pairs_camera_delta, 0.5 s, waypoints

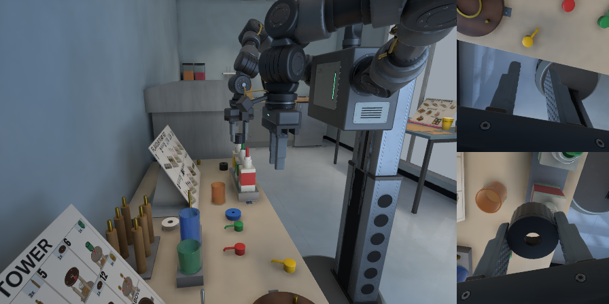R 43 -57 991, 0 96 29, 86 -15 49, 47. L 110 21 559, 1 96 29, -14 -28 95, 28. Base. Camera 486, -1 -96 -29

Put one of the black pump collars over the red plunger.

R: position x=+22 y=+7 z=-16 rotation rx=-0.3 ry=-45.2 rz=-13.6 grip=-9 | L: position x=+0 y=+0 z=+0 | base forward=+0 left=+0 turn_left=+0.0
